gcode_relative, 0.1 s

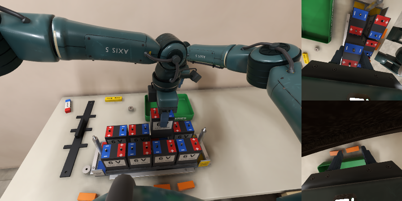R 666 -232 68, 24 -1 -97, -11 -99 -1, 57. L 385 -100 161, 0 1 -100, -100 9 0, 47. Base. Head -10 42. Camera 112 -15 485, 73 -13 -67, -17 -98 0

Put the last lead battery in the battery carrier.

T2 G91 G1 X-0.1 Y-0.7 Z-11.9 A0.0 B0.0 C0.0 S36.9
